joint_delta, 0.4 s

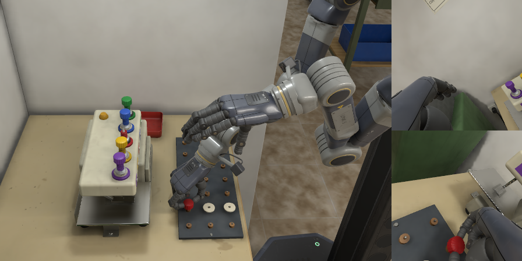R joints -18 17 -20 71 -6 -51 19, 489 38 787, -1 0 -100, 93 36 -1, 12, tips 17 28 107, 18 65 107, 6 44 66, -10 42 59, -22 41 53. L joints -55 29 60 136 -9 -85 -22, 467 192 1138, 47 0 -88, -88 -1 -47, 96, tips 15 12 123, 21 -106 124, 4 -106 125, -13 -107 122, -28 -104 102. Torso joints 667. Base. Camera 610 819 1661, -13 -78 -62, -99 14 4

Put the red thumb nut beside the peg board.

R499500500494499506502501t500498500i500502500m500500499r500500499l500501500 B500500500
